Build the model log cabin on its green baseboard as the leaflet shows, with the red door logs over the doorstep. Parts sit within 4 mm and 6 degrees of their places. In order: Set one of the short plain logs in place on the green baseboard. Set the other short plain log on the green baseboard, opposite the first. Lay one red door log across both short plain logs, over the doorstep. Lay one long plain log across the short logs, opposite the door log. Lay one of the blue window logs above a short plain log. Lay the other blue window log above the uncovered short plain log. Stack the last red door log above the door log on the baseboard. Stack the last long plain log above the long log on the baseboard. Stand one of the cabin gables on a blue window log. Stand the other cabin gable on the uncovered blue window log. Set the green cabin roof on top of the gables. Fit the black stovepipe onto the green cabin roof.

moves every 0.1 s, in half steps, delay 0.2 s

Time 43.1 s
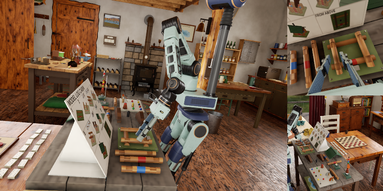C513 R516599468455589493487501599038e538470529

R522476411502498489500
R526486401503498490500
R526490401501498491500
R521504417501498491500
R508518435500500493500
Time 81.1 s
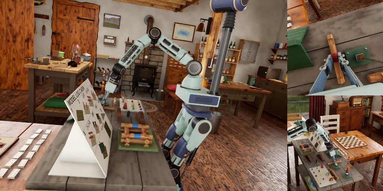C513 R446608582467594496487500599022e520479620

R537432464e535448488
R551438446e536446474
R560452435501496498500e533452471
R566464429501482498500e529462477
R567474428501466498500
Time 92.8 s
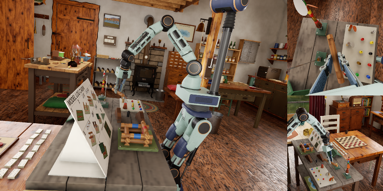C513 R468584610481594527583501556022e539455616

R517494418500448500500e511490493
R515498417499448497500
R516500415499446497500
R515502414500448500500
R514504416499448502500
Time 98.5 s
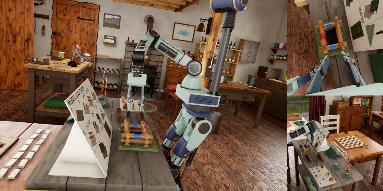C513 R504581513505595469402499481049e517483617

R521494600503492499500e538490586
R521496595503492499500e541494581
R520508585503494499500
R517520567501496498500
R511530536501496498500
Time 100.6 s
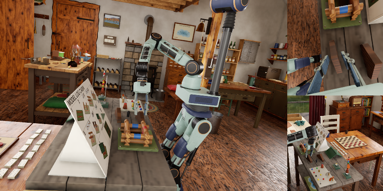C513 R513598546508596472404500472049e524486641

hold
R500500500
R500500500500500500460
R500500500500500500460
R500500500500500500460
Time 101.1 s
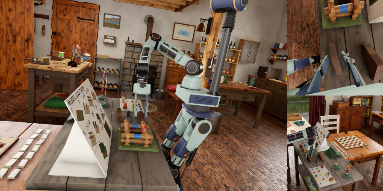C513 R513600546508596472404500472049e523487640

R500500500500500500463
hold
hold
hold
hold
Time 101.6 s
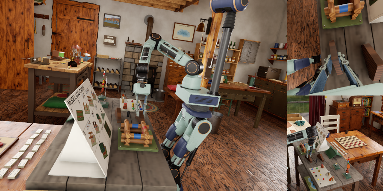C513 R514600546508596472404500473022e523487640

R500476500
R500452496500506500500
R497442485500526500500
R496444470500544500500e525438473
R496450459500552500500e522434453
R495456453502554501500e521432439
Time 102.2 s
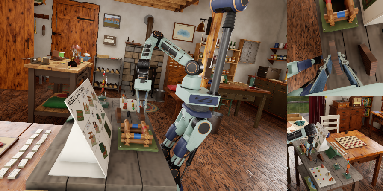C513 R513591544505596471402500481022e526480639

R492462449499556502500e523436428
R490468448499556502500
R493468448500554500500
R494468446500554500500
R494470446499556502500
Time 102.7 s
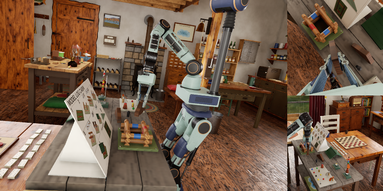C513 R512580531490596472405499532022e533462622

R491472447499554502500e524474426
R493476443499556502500e514488427
R493482443499556502500e511496425
R494490441499554502500
R494498439500554500500
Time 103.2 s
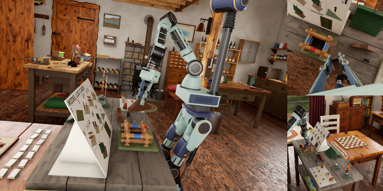C513 R510572518479596480430499572022e539454600

R493510443500552500500
R495520449497548501500
R496530463497534501500
R498532480499520502500
R500520493
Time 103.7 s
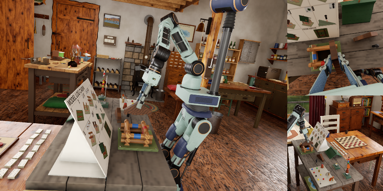C513 R509573500471596494479500598022e539459578

hold
hold
hold
hold
R499506497504500500500
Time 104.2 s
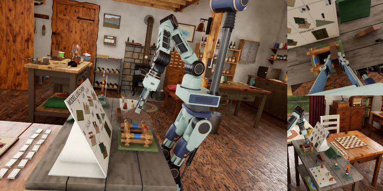C513 R509578497470595496487500599022e538462573

R499512495511500502500
R497516494515498502500
R499516495517498503500
R499514497512498502500
R499514497e492518486
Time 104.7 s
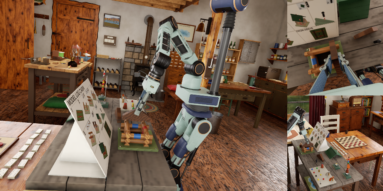C513 R508580496470595503487493599022e537465568

R501510498502500501500
R500504496
R501502498494500499500
R500506504489500498500
R498506508487500499500
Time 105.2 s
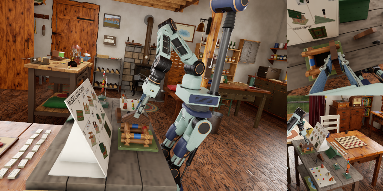C513 R508583495468595508486487598022e536469564

R499506509487500499500
R499508509489500498500
R499508509494500499500
R500506507497500501500
R500506504500500500500
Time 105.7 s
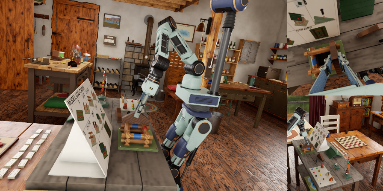C513 R508584497470595496486500599022e536465571

hold
hold
hold
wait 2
R501492503
R501480503
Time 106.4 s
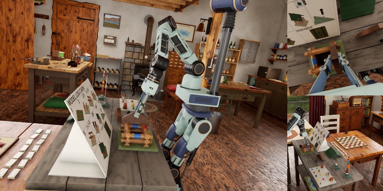C513 R508584497471595494486502599022e536465572

R500472500502500501500
R500474500
R500486500502500501500
hold
hold
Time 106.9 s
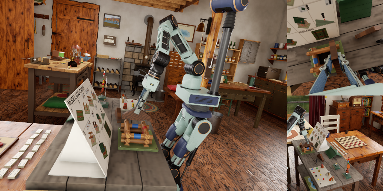C513 R508579498470595496486500599022e537462573

hold
hold
R499504497506500501500
R500510493511500502500
R501516491515500502500
R501516494517500503500
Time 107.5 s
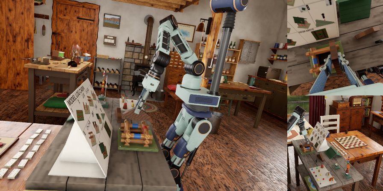C513 R508579497469595499486497599022e537463572

R502514497512500502500
R501512498505500503500
R499510497
R500504496
R501504498494500499500
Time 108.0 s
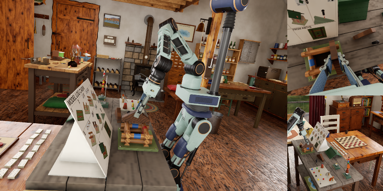C513 R508583496467594509487486598022e537468564

R500504504489500498500
R499506506488500498500e490492529
R498508508488500498500
R499508509489500496500
R500508507491500495500
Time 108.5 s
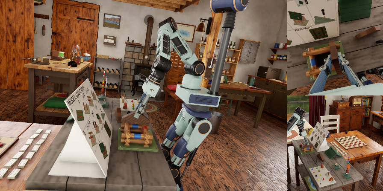C513 R508584496468595501486494599022e536467567

hold
hold
R501508503
hold
hold
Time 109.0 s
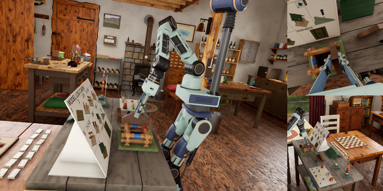C513 R508584497469595495486501599022e536465571

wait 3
R501492503
R501480503
R498472499501502498500
R500476500501502498500
R500486500
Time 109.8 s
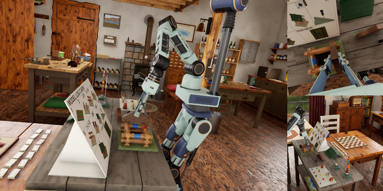C513 R508582498470595496486500599022e536464572

R500496500501500498500
hold
hold
hold
R502504497506500501500
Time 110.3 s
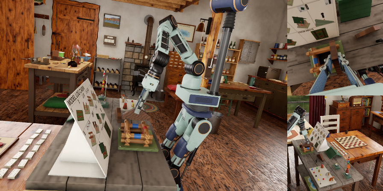C513 R508579498471596497487500599022e537463573

R501508494511500504500
R501512491514500503500
R500514493514500503500
R500516496512500502500
R502514497
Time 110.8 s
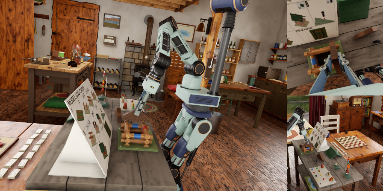C513 R508580496469595504487492599022e537466568

R499508497502500501500
R500504496
R501504498496500500500
R500506504489500498500
R500506507485500498500
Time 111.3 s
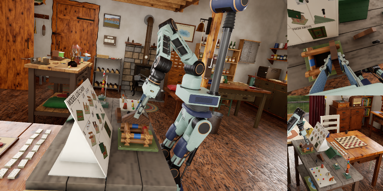C513 R508584495468594509487486598022e537469563

R499508509486500497500
R499508509490500497500e490496526
R500508507493502496500e489500519
hold
hold
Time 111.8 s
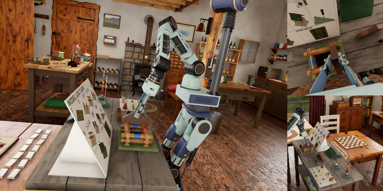C513 R508584497468595497487499599022e536465570

hold
hold
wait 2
R500502504
R500498504
hold
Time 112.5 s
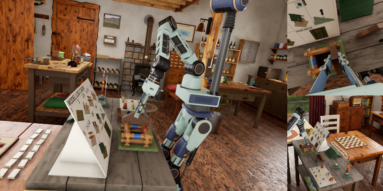C513 R508584497469595496487500599022e536465571

hold
R500498500
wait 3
R500502500
R500504500
R500506500
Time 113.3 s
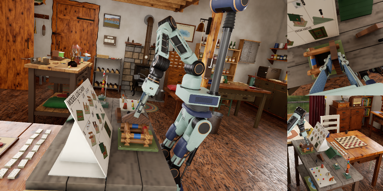C513 R508584498470595497488500599022e536465571

R500504500
R500502500
hold
hold
R501500498500500500516
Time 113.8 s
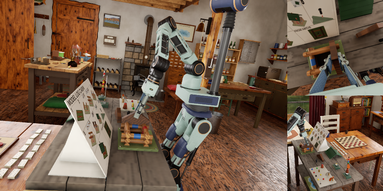C513 R508585498470595497488500599022e536465571

hold
R500500500
hold
hold
hold
R500478500
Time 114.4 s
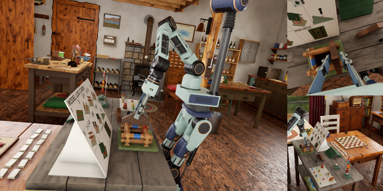C513 R508585498470595497488500599039e536465571

R499454502500498500500
R497432510500488500500
R492422518500478500511
R485430535500464500500e514462577
R478450554500454500500e506470594
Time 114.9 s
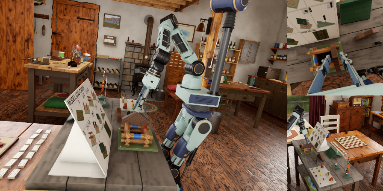C513 R507573499470595495481500598039e538460575

R473470567500450500500e502478598
R472484569500448500500
R471494571500448500500
R468500572498448499500
R468506572499448497500
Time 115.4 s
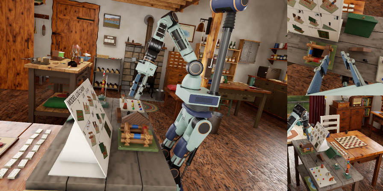C513 R501563515474595481441500580050e541453599

R468510572501448498500e471548603
R467516569500448500500e468560599
R466522568500448500500e470568593
R462528566500448500500e471576583
R462530561500448500500e472582569
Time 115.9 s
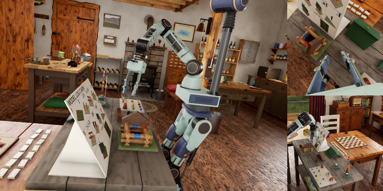C513 R491565535487595471410500543050e535462627

R463536557500448500500
R460542553499448502500
R465550545499452502500
R471556534500456500500
R482552515500470500500
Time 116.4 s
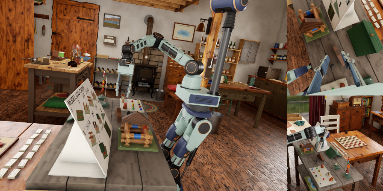C513 R481575551502594467400500495050e527485645

R493540500501486503500
R498522499
hold
R500500500500500500500
hold
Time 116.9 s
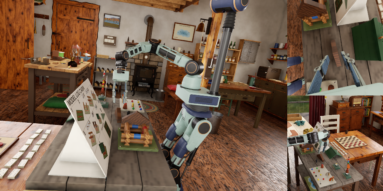C513 R477586554508594468403500476049e522496646

hold
R500516493e494516499
R500532488
R501542487
R503546486
R503542486
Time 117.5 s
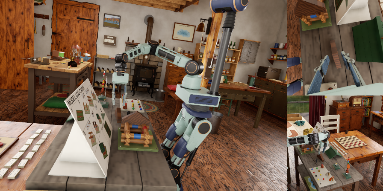C513 R477590552508594468403500476050e521499645

R502532488
R502522492
R502514497
R501506498
hold
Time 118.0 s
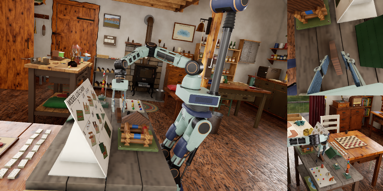C513 R478600549508594468403500476050e518503642

R500500500500500500460
R500500500500500500460
R500500500500500500460
R500500500500500500460
R500500500500500500469
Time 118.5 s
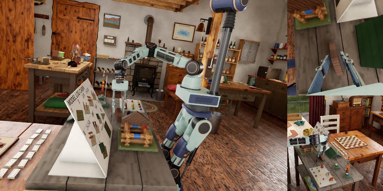C513 R478600549508594468403500476037e518504642

hold
hold
hold
R501476498
R502450492500502500500e506478501
R510432474502512501500e508458491
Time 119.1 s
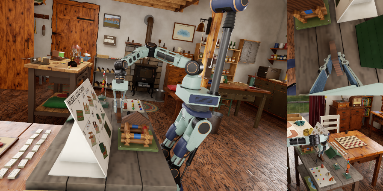C513 R478600549508594468403500476022e518504642

R519428451502524501500
R525430432500536500500
R530440420500548500500
R532446417500552500500e513424434
R534446416498552499500
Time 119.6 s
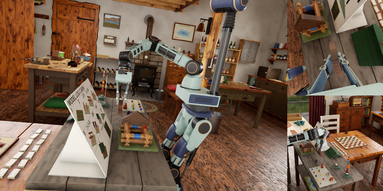C513 R482583539502595468400499493022e520490637

R534442420498552499500
R535440423500552500500
R537448420500552500500e537434408
R537458415499552502500e533450402
R536470410499552502500e531464393
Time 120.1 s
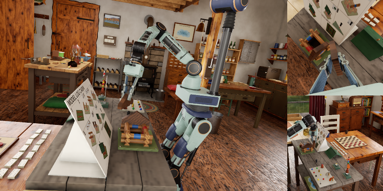C513 R492567516486595470409499542022e527468615

R536482405497552501500e527482389
R535494403497554501500e523500384
R534502404499552502500e519514382
R537516404499552502500e519530379
R535532407499552502500e519544382
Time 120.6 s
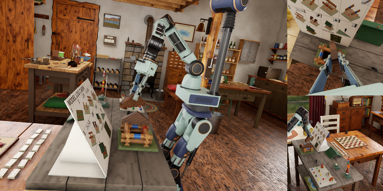C513 R502560491473594481440500580022e535460586

R529552422497548501500
R522564441497540501500
R512560468497524501500
R505546487499510502500
R501524498
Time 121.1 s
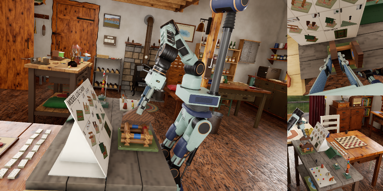C513 R511571469467594495482499598022e539473555

hold
hold
R500500500
hold
hold
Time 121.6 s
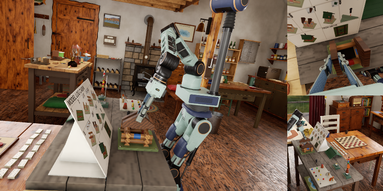C513 R511578467466594496487500599022e540476551

hold
R501506498504502500500
R503512495511502502500
R504518493515500502500
R505518496515498502500
R503516499511500502500
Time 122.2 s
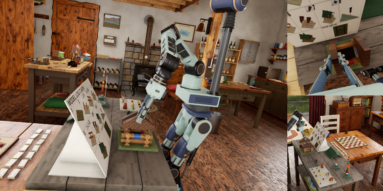C513 R511579467466594500488496599022e540479548

R500514500506500501500
R499510497
R500506496
R501504498494500499500
R501506503488500498500
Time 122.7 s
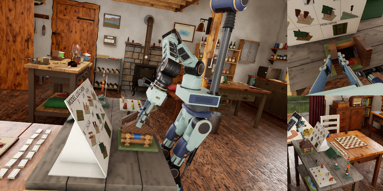C513 R512584466465593508487487598022e542485542

R500506507485500498500e479482532
R500508507486500497500
R499508509489500496500
R500508507493500496500
R500508504498500496500
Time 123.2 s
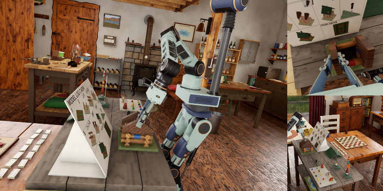C513 R512584467465594498487497599022e539481548

hold
hold
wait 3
R501502503
R500498504
hold
